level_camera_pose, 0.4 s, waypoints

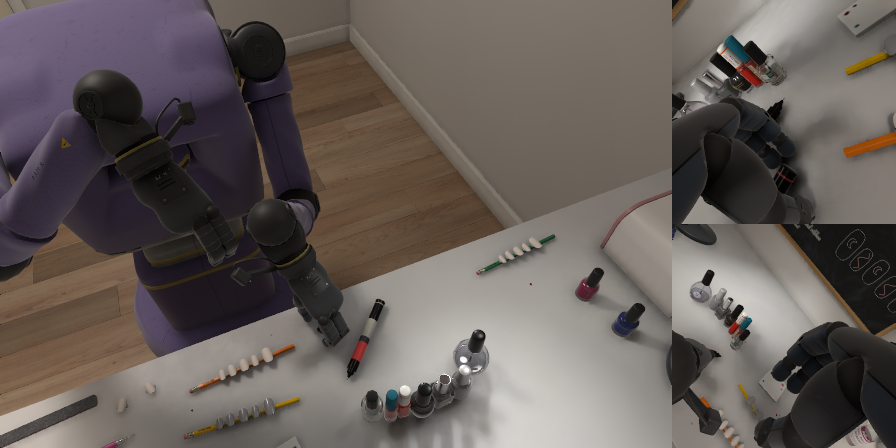R -190 477 377, 4 100 -5, 66 -7 -75, 36, tips 17 14 106, 26 66 106, 7 66 106. L -69 709 375, -1 100 0, -72 -1 69, 39, tips 17 -12 105, 26 -67 106, 7 -67 106. Camera 1474, -4 77 64, 100 6 0
R452619344504600495566493425036t500500500i500500500m500500500 L483677344499600500428499569039t500500500i500500500m500500500

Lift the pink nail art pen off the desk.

R452621331504600495566494425036t500501500 L488661343500600500423500564037t500498500i500501500m500501500
